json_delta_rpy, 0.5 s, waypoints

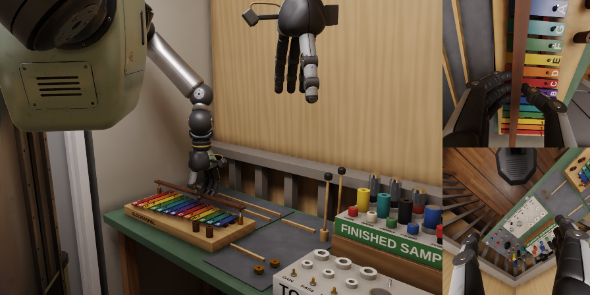R 410 -33 466, 0 0 -100, 0 100 0, 126, tips 0 -75 145, 23 74 147, 0 74 147, -23 74 147. L 231 503 89, 0 0 -100, -72 -69 0, 13, tips 0 16 144, 23 -15 146, 0 -14 146, -23 -14 146. Base. Camera 251 -706 531, 3 97 -24, 100 -4 -3

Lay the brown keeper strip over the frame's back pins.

{"right": {"position": {"x": -0.1, "y": 0.0, "z": 0.0}, "rotation": {"roll": 0.1, "pitch": 0.0, "yaw": 0.0}}, "left": {"position": {"x": -0.6, "y": 0.1, "z": -4.2}, "grip": 0.00, "thumb": {"thumb_x": 0.0, "thumb_y": -15.4, "thumb_z": -6.3}, "index": {"index_x": 0.0, "index_y": 9.6, "index_z": -3.8}, "middle": {"middle_x": 0.0, "middle_y": 8.5, "middle_z": -3.5}, "ring": {"ring_x": 0.0, "ring_y": 10.5, "ring_z": -3.9}}, "base": {"forward": -0.1, "left": 0.0, "turn_left": 0.0}}
